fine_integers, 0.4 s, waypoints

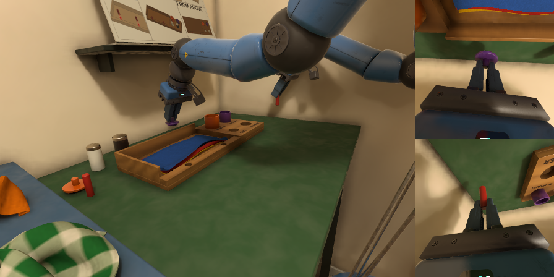R 498 -330 117, 52 -4 -85, 8 100 0, 13. L 713 44 88, 53 -12 -84, 22 98 0, 12. Base. Camera 170 531 249, 59 -74 -33, -79 -61 -6
49802,-32975,11695,1086,25912,-297,1260,71321,4360,8775,2792,25507,-820,1231,0,0,0

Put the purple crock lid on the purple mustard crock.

49801,-32987,11696,1087,25911,-297,761,65866,-3509,11629,3900,25371,-1125,766,-9,7,4
